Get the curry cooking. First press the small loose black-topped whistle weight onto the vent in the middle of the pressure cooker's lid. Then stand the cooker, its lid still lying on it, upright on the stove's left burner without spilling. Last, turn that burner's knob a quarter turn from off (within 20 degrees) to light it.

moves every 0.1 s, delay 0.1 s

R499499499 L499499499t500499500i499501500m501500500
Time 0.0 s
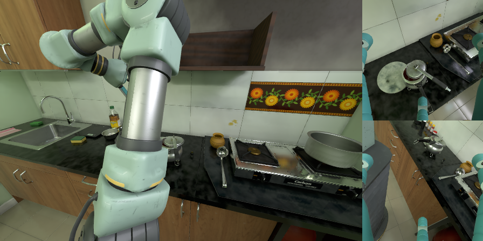C523 R578551244441532574580513559143t500418647i571541647m429541647e615590161 L460514379560543567579459455142t500582647i571459647m429459647e488478314

L502503502500501502500t500491500i492505500m508505500
L508510505501503505500t500488500i490506500m510506500
L516520512502505509500t500489500i490506500m510506500
L524530517503507514500t500492500i490505500m509505500
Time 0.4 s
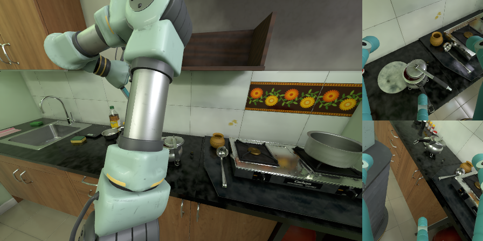C523 R578551244441532574580513559143t500418647i571541647m429541647e615590161 L462516380560545566580462453128t500572647i562464647m438464647e489479315

L529537522503508517500t500494500i490505500m510506500
L532541523503509519500t500495500i490505500m510506500
L533542524503510519500t500495500i491506500m510505500
L532542523503510519500t500493500i490506500m510506500e541533521
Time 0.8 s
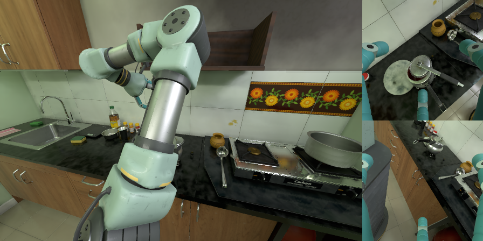C523 R578552244441532574580513559143t500418647i571541647m429541647e615590161 L472529388556555562580480444106t500564647i551470647m449471647e500486322

L532542523503510519500t500492500i490506500m510506500
L532541523503510519500t500491500i490506500m510506500
L533541523503510520500t500492500i490506500m510506500
L534542524504510520500t500492500i490506500m510506500
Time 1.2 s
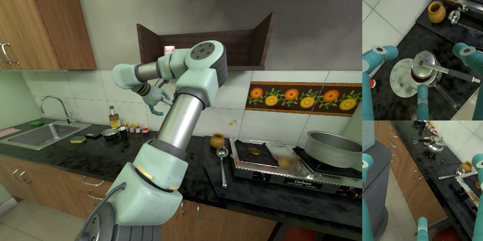C523 R578551244441532574580513559143t500418647i571541647m429541647e615590161 L483544396550565557575500434081t500554647i540477647m460477647e513498329

L534542524503511519500t500492500i490506500m510505500
L533542524502512518500t500489500i495503500m505503500e535551510
L532541523501513517500t500488500i496502500m504502500e530549508
L532541523500514516500t500488500e525548508
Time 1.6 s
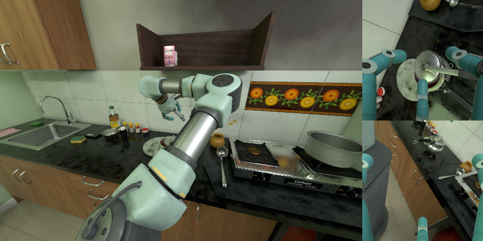C523 R578551244441532574580513559143t500418647i571541647m429541647e614590160 L494559405541574553563519425059t500543647i530483647m470482647e526515334

L532541523500514516500t500496499i492504498m508505498e522550508
L532541524499515516500t500487496i481511493m519511493e519548506
L533541524499515516500t500498500i501500500m499500500
L533541523499515516500
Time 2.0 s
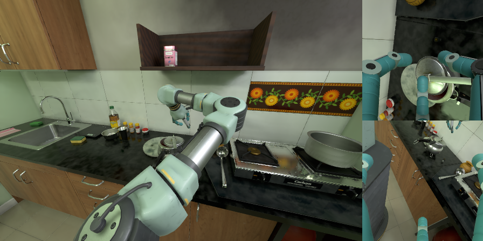C523 R578551244441532574580513559143t500418647i571541647m429541647e614590160 L506574413535582546545529415033t500531645i519489644m481489644e534531337

L532541522499515516500
L530540522500515516500i505497501m495497501
L526538520500515516500
L523537519500515516500
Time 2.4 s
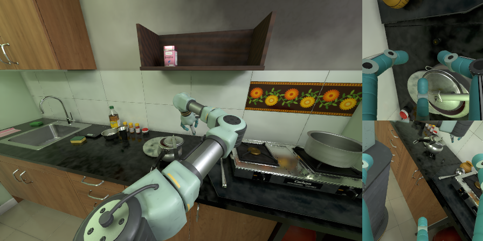C523 R578552244441532574580513559143t500418647i571541647m429541647e614590160 L517589421526588539523534409049t500533647i528484647m472484647e537546339

L520539518499514515500
L517544518498514514500
L510551518497514512500
L501557516497515512500
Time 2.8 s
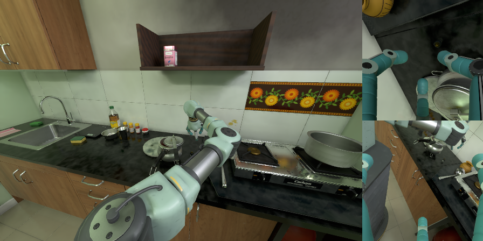C523 R578551244441532574580513559143t500418647i571541647m429541647e614590160 L523603428515593534500534406050t500533647i529484647m471484647e536559341

L494559513497514511500
L491557511497512510500
L491548508498508507500
L493538505499505504500
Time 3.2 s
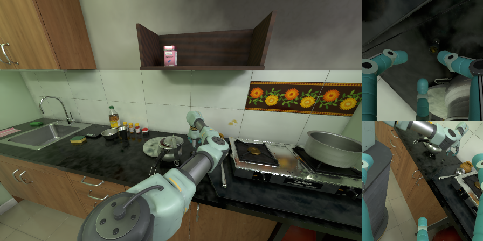C523 R578551244441532574580513559143t500418647i571541647m429541647e614590160 L522624432508596528481529406050t500533647i529484647m471484647e529571346

L496525502
hold
hold
hold
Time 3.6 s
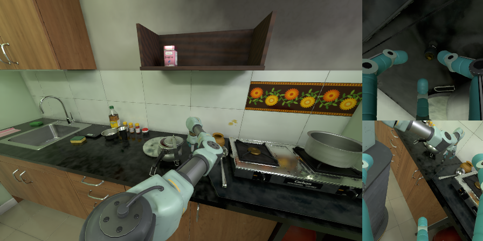C523 R578551244441532574580513559143t500418647i571541647m429541647e614590160 L521633434506596527477528407050t500533647i529484647m471484647e525577348

hold
hold
hold
L499497498
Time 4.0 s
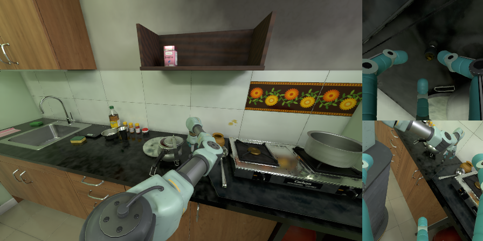C523 R578551244441532574580513559143t500418647i571541647m429541647e614590160 L521633434506596527477528407050t500533647i529484647m471484647e525578348

L499496497
hold
hold
hold
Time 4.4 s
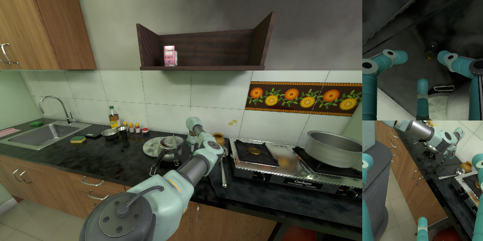C523 R578551244441532574580513559143t500418647i571541647m429541647e614590160 L521632433506596527477528407050t500533647i529484647m471484647e526577348

L496506500t500497500i498501500m502501500
L493514502t500494500i496502500m504502500
L491521502i496502500m504502500
L491522502t500496500i496502500m504502500
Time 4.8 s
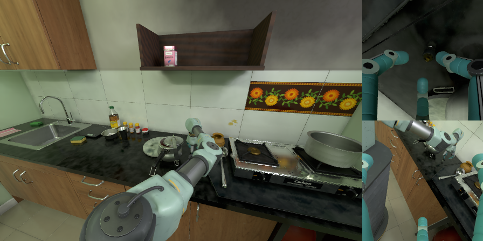C523 R578551244441532574580513559143t500418647i571541647m429541647e614590160 L520635434506596527477528407044t500529647i526485647m474485647e525579348

L493521502t500493498i491505497m509505497
L496519502t500499500i498501500m502501500
L499517500
L500515500
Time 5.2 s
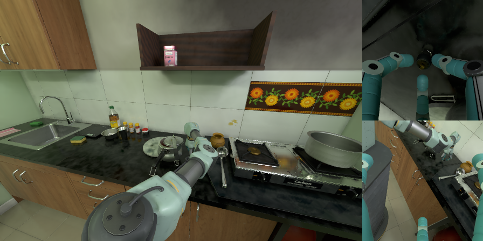C523 R578551244441532574580513559143t500418647i571541647m429541647e614590160 L518643435506596527478528407033t500524646i521488646m479488646e522583349

L499510499
hold
hold
hold
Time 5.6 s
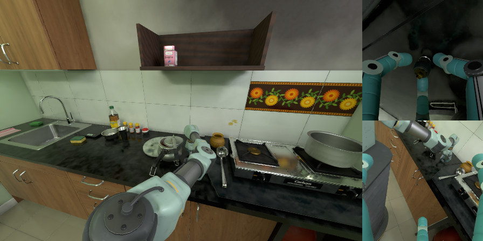C523 R578551244441532574580513559143t500418647i571541647m429541647e614590160 L518647435506596527477528407036t500526647i522487646m478487646e520585349

L500496498t500501500
L500495497
hold
L500496497
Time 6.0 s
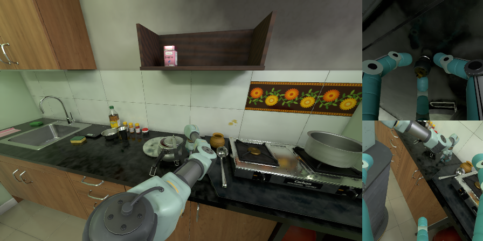C523 R578551244441532574580513559143t500418647i571541647m429541647e614590160 L518646435506596527478528407037t500527647i523487646m477487646e520585349

hold
hold
hold
Lt500496500i497502500m503502500
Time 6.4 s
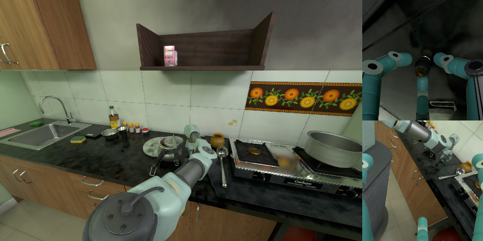C523 R578551244441532574580513559143t500418647i571541647m429541647e614590160 L518646435506596527477528407037t500527647i523487646m477487646e521585349

Lt500488500i490506500m510506500
Lt500488500i490506500m510506500
Lt500492497i490506496m510506496
Lt500483490i478513485m523513485
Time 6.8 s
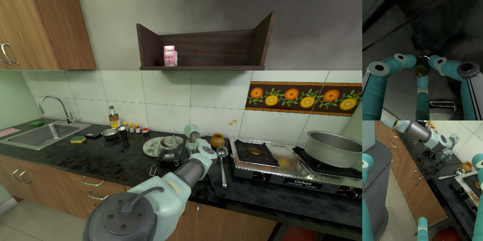C523 R578551244441532574580513559143t500418647i571541647m429541647e614590160 L518646435506596527477528407022t500518647i516491647m483490648e521585349

Lt500473482i467519472m533519472
Lt500472482i466518472m533519472
Lt500478487i472515480m527515480
Lt500481489i475514482m525514483
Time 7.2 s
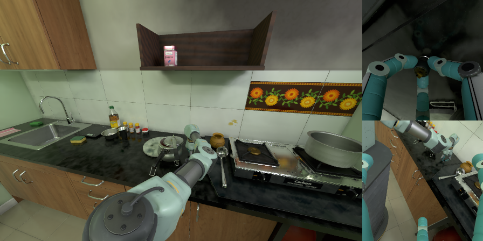C523 R578551244441532574580513559143t500418647i571541647m429541647e614590160 L518646435506596527477528407018t500517645i515492645m485492645e521585349

hold
Li474514482
hold
L499496499
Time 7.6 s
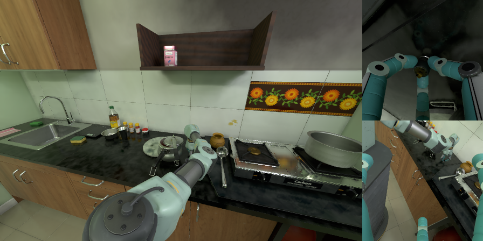C523 R578551244441532574580513559143t500418647i571541647m429541647e614590160 L518646435506596527477528407019t500517645i515492646m485492645e521585349

L499487499
L500475499
L501460499
L502448498
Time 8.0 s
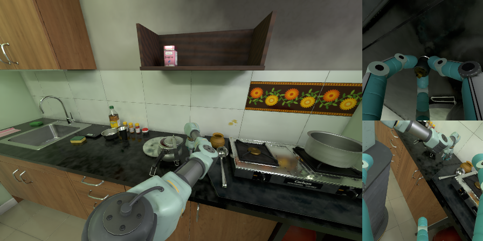C523 R578551244441532574580513559143t500418647i571541647m429541647e614590160 L518641435506596527478528407019t500517645i515492646m485492645e522583349

L502439498t500477487i471516478m528516479
L501435498t500475484i468517474m531518475
L499433499t500472482i465519471m534519472
L497433499
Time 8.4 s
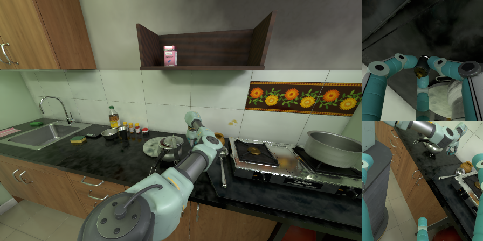C523 R578551244440532574580513559143t500418647i571541647m429541647e614590160 L519621435506596527477528407018t500517645i515492645m485492645e525572349

Re500501501 L494434498e496456505
L489436497t500473483e494456505
L478442494
L465451492
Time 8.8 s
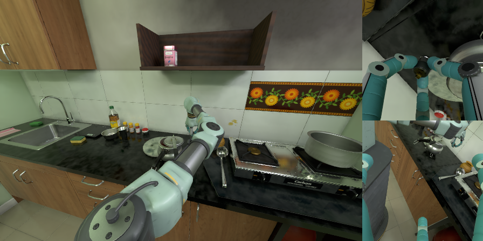C523 R578551244440532574580513559143t500418647i571541647m429541647e614590160 L517599435507596527477528407018t500516645i515492645m485492645e525558350

L451465490
L443479489
L440490489
L443495490
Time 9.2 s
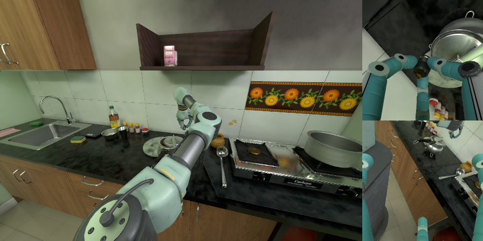C523 R578551244440532574580513559143t500418647i571541647m429541647e614590160 L501588432507596527478528407018t500516645i515492645m485492645e521548352

L453497491
L465498493
L480498495t500478487i470516477m529517478
Lt500482490i474514482m525514483
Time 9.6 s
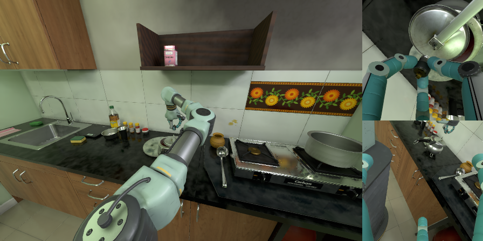C523 R578551244441532574580513559143t500418647i571541647m429541647e615590160 L486588429507596527478528407018t500516645i515492645m485492645e517545354

hold
L499498498
hold
hold
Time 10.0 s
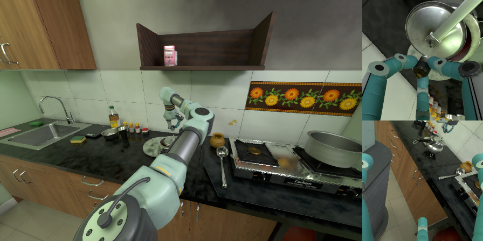C523 R578551244441532574580513559143t500418647i571541647m429541647e614590160 L484588429507596527477528407018t500517645i515492645m485492645e516544354

hold
L500502496503500500500
L501506494506500500500
L502509493508501500500
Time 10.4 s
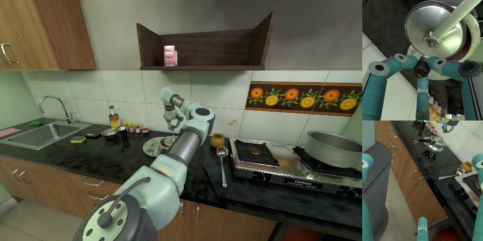C523 R578551244441532574580513559143t500418647i571541647m429541647e615590160 L484588429507596528477529407018t500517645i515492645m485492645e516545354

L501509494508500500500
L501508495
L499509496
L499509498e503505499
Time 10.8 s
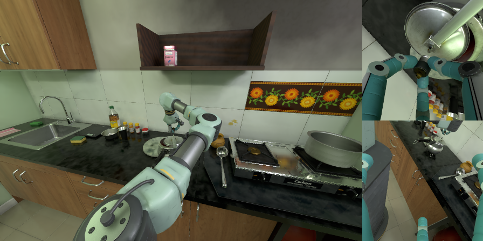C523 R578551244440532574580513559143t500418647i571541647m429541647e614590160 L485592428506593536477537410018t500517645i515492645m485492645e522549352

L499509498e502506500
Le502503499
hold
hold
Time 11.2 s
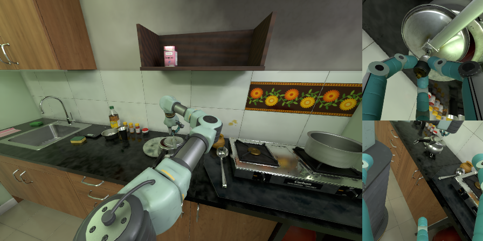C523 R578552244441532574580513559143t500418647i571541647m429541647e614590160 L485596427506593536477537410018t500517645i515492645m485492645e523551351

hold
L499498499
hold
L499499499
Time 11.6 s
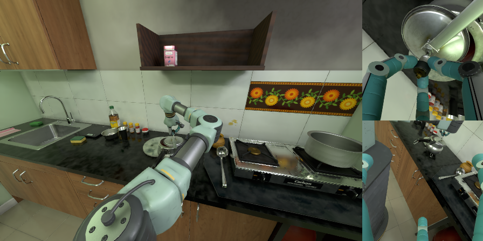C523 R578551244441532574580513559143t500418647i571541647m429541647e614590160 L485595427506593536477537410018t500517645i515492645m485492645e523551351

hold
L500500498
L500501498
L499503498
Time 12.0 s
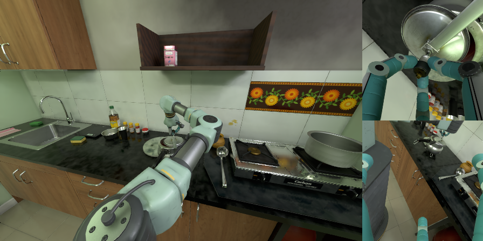C523 R578551244441532574580513559143t500418647i571541647m429541647e614590160 L485596427506593536477536410018t500517645i515492645m485492645e523551351

L499503499
hold
hold
hold
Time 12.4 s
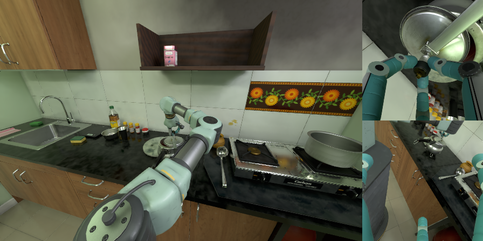C523 R578551244441532574580513559143t500418647i571541647m429541647e614590160 L485597427506593536477536410018t500517645i515492645m485492645e523552351

hold
L498501498500500497500
L497503498500500494500
L496505497503500492500
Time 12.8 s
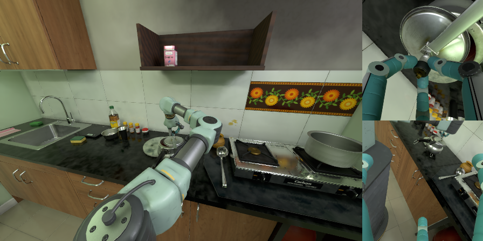C523 R578551244441532574580513559143t500418647i571541647m429541647e614590160 L485597427508593536478537410018t500517645i515492645m485492645e523552351

L497504496507500494500
L500503495510500500500
L503501495510500507500
L505499497504500513500
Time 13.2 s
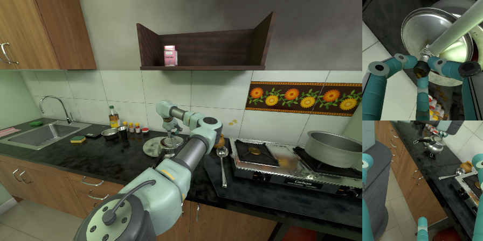C523 R578551244441532574580513559143t500418647i571541647m429541647e615590160 L484599427512589543480545413018t500517645i515492645m485492645e524553351

L506499499497500516500
L504498503489500512500t500482491i473513481
L501498504485499506500m526514482
L496498505484499497500
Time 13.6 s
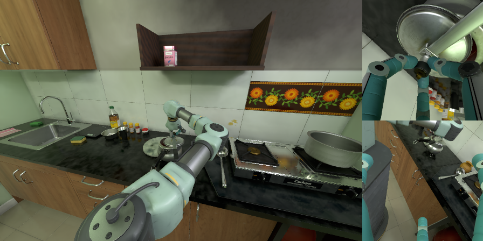C523 R578551244440532574580513559143t500418647i571541647m429541647e614590161 L486599427498592539473537411018t500517645i515492645m485493645e528558348

L494498503487499490500i474513482m526512482
L492498501494499485500
L493499498502499483500t500479489i473513481m528513481
L495499495511500487500
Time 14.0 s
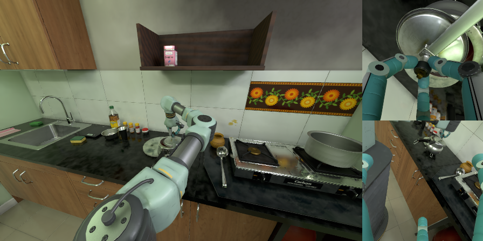C523 R578551244441532574580513559143t500418647i571541647m429541647e614590160 L485599428508596527478528407018t500517646i515493645m485493645e519552354

L498500493515500493500t500481490i474512483m526512483
L501500494513500503500
L504499496506500509500
L504499499499500510500
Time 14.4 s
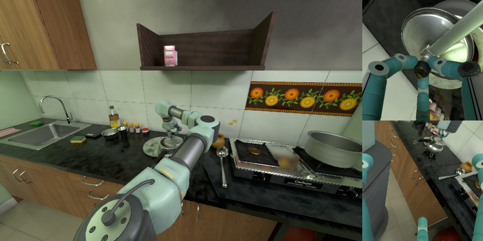C523 R578551244441532574580513559143t500418647i571541647m429541647e615590160 L484600427514590540480543412018t500517645i515492645m485493645e522551352

L502500500495500507500
hold
hold
Lt500480489i472513481m527513481
